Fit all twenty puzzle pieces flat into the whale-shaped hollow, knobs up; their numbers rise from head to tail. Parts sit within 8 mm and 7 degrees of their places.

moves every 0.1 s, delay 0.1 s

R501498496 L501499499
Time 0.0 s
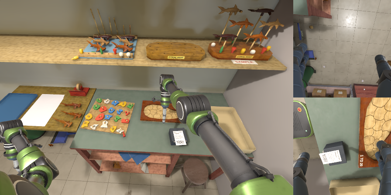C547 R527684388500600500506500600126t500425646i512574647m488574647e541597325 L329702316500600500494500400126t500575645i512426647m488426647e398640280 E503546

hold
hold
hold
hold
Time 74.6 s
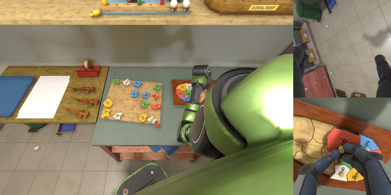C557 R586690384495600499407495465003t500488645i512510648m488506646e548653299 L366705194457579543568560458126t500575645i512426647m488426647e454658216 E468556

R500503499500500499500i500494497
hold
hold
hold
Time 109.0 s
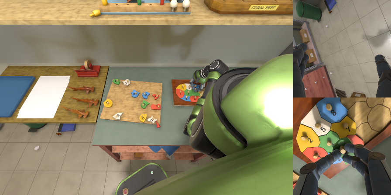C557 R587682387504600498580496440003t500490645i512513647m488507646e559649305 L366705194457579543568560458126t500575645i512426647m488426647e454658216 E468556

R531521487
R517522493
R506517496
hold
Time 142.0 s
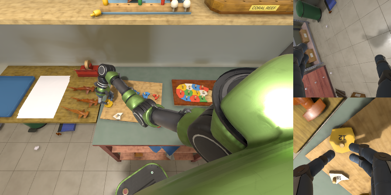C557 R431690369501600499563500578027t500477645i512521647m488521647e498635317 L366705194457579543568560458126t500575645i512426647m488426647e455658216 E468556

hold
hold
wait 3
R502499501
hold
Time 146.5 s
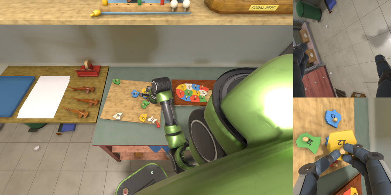C556 R506675375476568569487427567004t500488645i512511648m488507646e538658272 L366705194457579543568560458126t500575645i512426647m488426647e455658216 E468556

R562502506501462451500
R566504506493464451500
R572504508484466453500
R577505509477470457500
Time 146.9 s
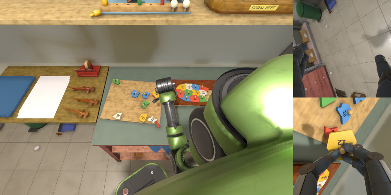C556 R525676377485576563430447548004t500488645i512511648m488507646e538658274 L366705194457579543568560458126t500575645i512426647m488426647e455658216 E468556

R583505510471475465500t500501500i500495498
R587505511467480474500
R590504511466485485500
R591504511466488494500
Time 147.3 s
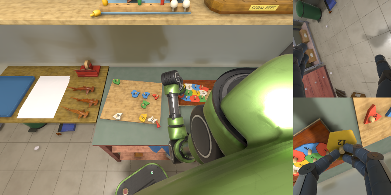C556 R553679379503595532406492533004t500487646i512510647m488507646e538657288 L366705194457579543568560458126t500575645i512426647m488426647e455658216 E468556

R592504511469489501500
R592503510474488505500
R592503509482483505500
R591504508490479504500
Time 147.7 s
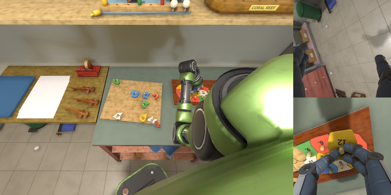C557 R577680381499600505403498524004t500487646i512510647m488507646e546651304 L366705194457579543568560458126t500575645i512426647m488426647e455658216 E468556

R586506507497476502500
R579508506500477500500
R565512505501481499500
R550517504501486499500
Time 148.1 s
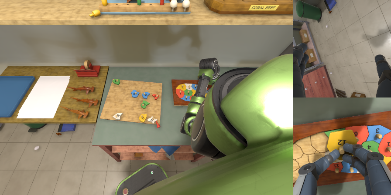C557 R605683384495600498400495499004t500487646i512510647m488507646e556648308 L366705194457579543568560458126t500575645i512426647m488426647e454658216 E468556

R531521503
R516523502
R506518500
hold
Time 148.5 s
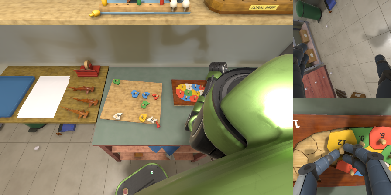C557 R612689385496600498400496492004t500487646i512510647m488507646e558648309 L366705194457579543568560458126t500575645i512426647m488426647e454658216 E468556

hold
hold
hold
hold
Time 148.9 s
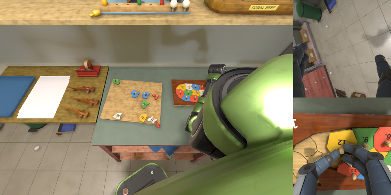C557 R613691385496600499400496492004t500487646i512510647m488507646e558648308 L366705194457579543568560458126t500575645i512426647m488426647e454658216 E468556

hold
hold
R499498499
hold
hold
R499499499
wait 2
R499499498500499499500
R499499497500498497500
R498500497499497497500
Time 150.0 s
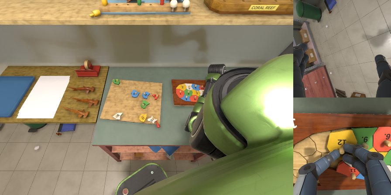C557 R612691385497600498400497491004t500487646i512510647m488507646e558648308 L366705194457579543568560458126t500575645i512426647m488426647e454658216 E468556

R498501498
R499502499
R500504499
R500505499
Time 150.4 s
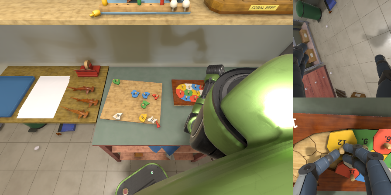C557 R612691384499600497401499489004t500487646i512510647m488507646e557648307 L366705194457579543568560458126t500575645i512426647m488426647e454658216 E468556

R500506499t500503499
R500506499
R500507499
R500507498
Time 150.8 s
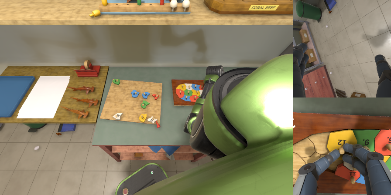C557 R612693384499600497401499489004t500488646i512510647m488507646e557648307 L366705194457579543568560458126t500575645i512426647m488426647e454658216 E468556

R500506498500499499500
R499505498501499499500
R499502499503499499500
R499501499
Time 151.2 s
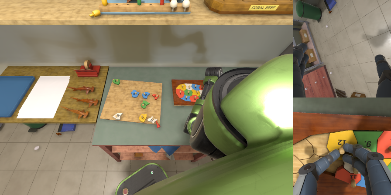C557 R612696384500600498401500488004t500488646i512510647m488507646e556649306 L366705194457579543568560458126t500575645i512426647m488426647e454658216 E468556

R499500498503500500500
R500500498
hold
hold
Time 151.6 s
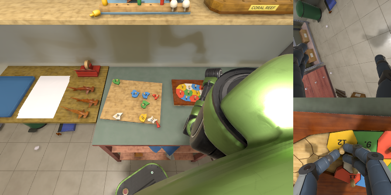C557 R612696384500600501401500488004t500487646i512511647m488507646e556650305 L366705194457579543568560458126t500575645i512426647m488426647e454658216 E468556

Rt500502499i500497499
Rt500501500i500499500
Rt500499500i500501500m500501500
Rt500498500i500502500m500503500
Rt500496500i500504500m500504500
R500498500t500495500i500505500m500505500
R500490500t500491500i500510500m500511501
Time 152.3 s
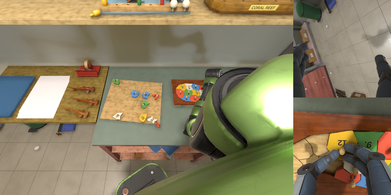C557 R612696384500600500401500488013t500483646i512515647m488511646e556650305 L366705194457579543568560458126t500575645i512426647m488426647e454658216 E468556

R498480500500499500500t500493500i500508500
R492473500500498500500i500505499m500508500
R482472500500496500500t500499499m500504500
R466475501500494500500
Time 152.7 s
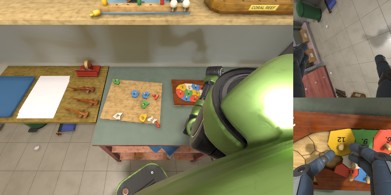C557 R609689384500600500401500486026t500477646i512521646m488520646e556650305 L366705194457579543568560458126t500575645i512426647m488426647e454658216 E468556

R451480502500491500500
R435485503500488500500
R424489503500485500500
R417492504500484500500
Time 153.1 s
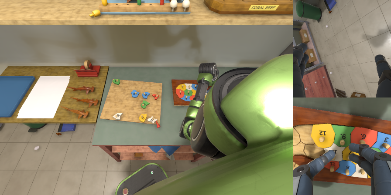C557 R593684386500600501403501475026t500478645i512521646m488521647e549652302 L366705194457579543568560458126t500575645i512426647m488426647e454658216 E468556

R415495504500482501500
R414497504499482501500
R413499504499481501500
R413499504500481501500
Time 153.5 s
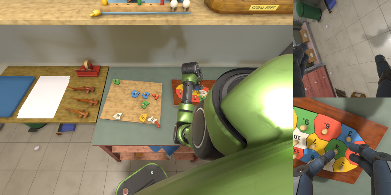C557 R567683387500600500409500458026t500478645i512521646m488521647e542654298 L366705194457579543568560458126t500575645i512426647m488426647e455658216 E468556

R413499504500480501500
R413499504500480501500
R413500504500480501500
R413500504500481501500
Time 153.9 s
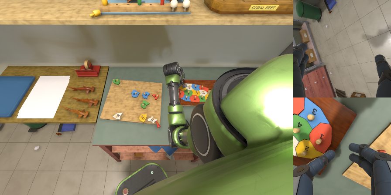C557 R536683389500600500422500437026t500478645i512521646m488521647e535654297 L366705194457579543568560458126t500575645i512426647m488426647e455658216 E468556

R413499504500481501500
R413500504500481501500
R413501505500481501500
R414505504500482500500
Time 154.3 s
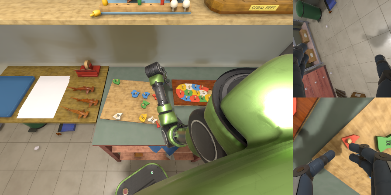C557 R510684391500600500436500423026t500478645i512521646m488521647e529653299 L366705194457579543568560458126t500575645i512426647m488426647e455658216 E468556

R415508504500483500500
R420512504500484501500
R428515504500486501500
R443514502500489501500
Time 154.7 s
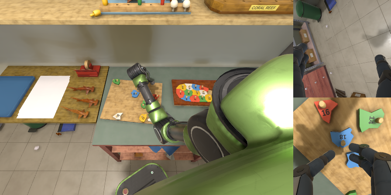C557 R488687392501600499448500414026t500478645i512521646m488521647e520650304 L366705194457579543568560458126t500575645i512426647m488426647e455658216 E468556

R459512501500493501500
R476507500501496501500
hold
hold
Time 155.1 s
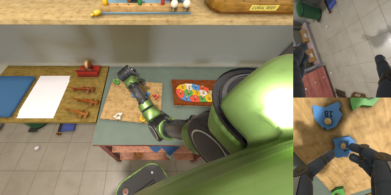C557 R477690392500600500454500411026t500478645i512521646m488521647e516648305 L366705194457579543568560458126t500575645i512426647m488426647e455658216 E468556

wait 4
R501500500
R502500500
hold
hold
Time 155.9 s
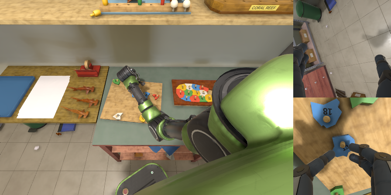C557 R477690392500600500454500411026t500478645i512521646m488521647e516648305 L366705194457579543568560458126t500575645i512426647m488426647e455658216 E468556

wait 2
R501504499t500504500i500496500m500495500
R501510499
R501514499i500496500m500495500
R501515499t500504500i500496500m500495500
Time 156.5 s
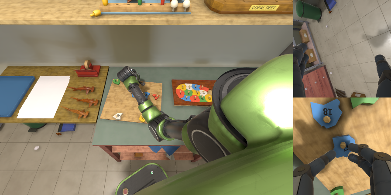C557 R477692392500600500454500411019t500481645i512518646m488517647e516648305 L366705194457579543568560458126t500575645i512426647m488426647e455658216 E468556

R501512499t500504500i500496500m500495500
R500509499t500504500i500496500m500495500
Rt500504500i500496500m500495500
Rt500504500i500496500m500495500
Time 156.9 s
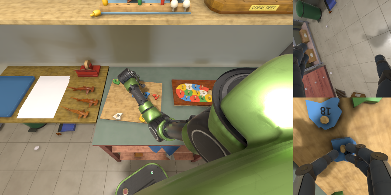C557 R477696392500600500454500411010t500485645i512514646m488512647e516649304 L366705194457579543568560458126t500575645i512426647m488426647e455658216 E468556

Rt500504500i500496500m500495500
Rt500502500i500495500m500495500
Ri500499499m500499499
Rt500501499i500499499m500500499
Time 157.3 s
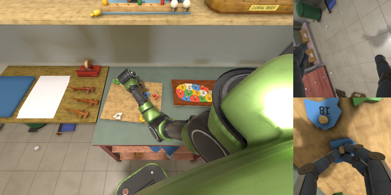C557 R477696392500600500454500411004t500488645i512511647m488506647e516649304 L366705194457579543568560458126t500575645i512426647m488426647e455658216 E468556

hold
Rt500503499i500497499m500499500
R501498500
R501490499
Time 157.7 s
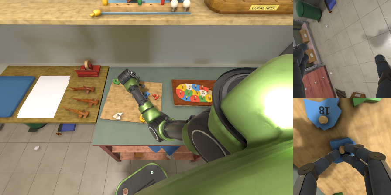C557 R477696392500600500454500411004t500488645i512512647m488506646e516649304 L366705194457579543568560458126t500575645i512426647m488426647e455658216 E468556

R502479499
R504470500500502500500
R509465500500505500500
R522469500499515500500
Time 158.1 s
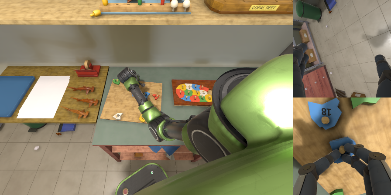C557 R478690392500600500453500412003t500489645i512512647m488506646e516648305 L366705194457579543568560458126t500575645i512426647m488426647e455658216 E468556

R536474501499527500500
R551481501500541499500
R562485501501551499500
R570489501503557500500
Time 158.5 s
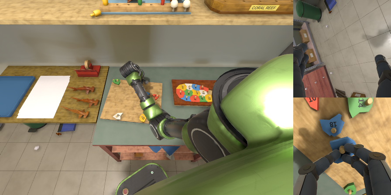C557 R491682393500600500425500434003t500489645i512512647m488505646e518648308 L366705194457579543568560458126t500575645i512426647m488426647e455658216 E468556

R574491500508560502500
R578492499517558505500
R580493498526556507500
R579493498531554510500
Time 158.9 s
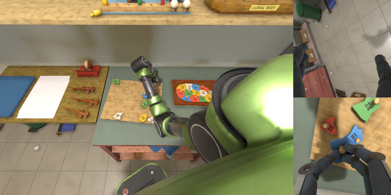C557 R511680393499599510402501482003t500489645i512512647m488505646e526650306 L366705193457579543568560458126t500575645i512426647m488426647e455658216 E468556

R576493497533553513500
R570493497532552518500
R564494498530552522500
R557495498528552526500
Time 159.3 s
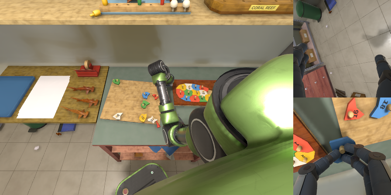C557 R533678394499590544408482535003t500489645i512512647m488505646e534655295 L366705194457579543568560458126t500575645i512426647m488426647e455658216 E468556

R551495498525552529500
R546495498522552532500
R543495499520552534500
R540496499516552535500
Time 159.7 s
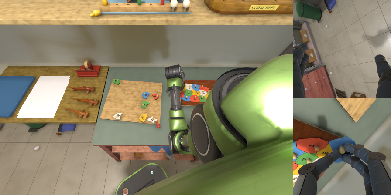C557 R549676394504576565449445566003t500489645i512512647m488505646e539656289 L366705194457579543568560458126t500575645i512426647m488426647e455658216 E468556

R539497499513552536500
R538499499509551537500
R538500500506552538500
R538501500503552539500
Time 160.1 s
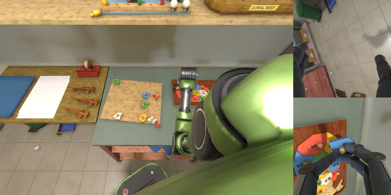C557 R561675395514569571512428568003t500489645i512512647m488505646e542656289 L366705194457579543568560458126t500575645i512426647m488426647e455658216 E468556

R540501501499552539500
R544501501495552538500
R548503502491552538500
R555504502486552536500
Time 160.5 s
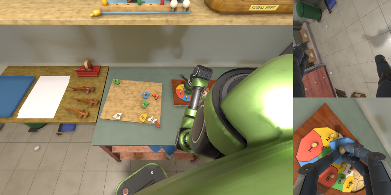C557 R574676395521577560572446545003t500489645i512512647m488505646e548654295 L366705194457579543568560458126t500575645i512426647m488426647e455658216 E468556

R561505503482551533500
R571507504476550529500
R577509504471548526500
R577510504470543521500
